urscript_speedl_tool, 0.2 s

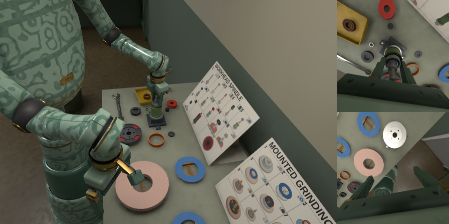R -109 532 297, 0 100 0, -39 0 -92, 110. L -16 681 838, 0 100 1, 59 1 -81, 40. Base. Camera 811, 4 67 75, 100 -6 0

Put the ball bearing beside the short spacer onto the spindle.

speedl(in_tool([0.000, 0.000, 0.000, 0.00, 0.00, 0.00]), a=5) # right
rq_move(0) # right
speedl(in_tool([-0.001, -0.002, 0.036, 0.00, 0.00, 0.00]), a=5) # left
rq_move(184) # left
set_base([0.000, 0.000, 0.00])
